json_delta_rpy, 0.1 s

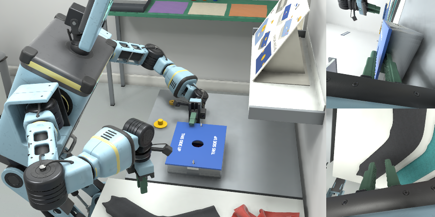R 375 -313 113, 0 0 -100, 49 -87 0, 20. L 499 94 72, -6 -100 0, 0 0 -100, 18. Base. Camera 597 -1306 1041, -13 84 -53, 99 13 -2

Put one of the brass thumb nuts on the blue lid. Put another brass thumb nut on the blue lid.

{"right": {"position": {"x": -0.5, "y": 2.5, "z": 0.0}, "rotation": {"roll": 0.0, "pitch": 0.0, "yaw": 0.8}}, "left": {"position": {"x": 0.1, "y": 4.9, "z": 0.0}}}
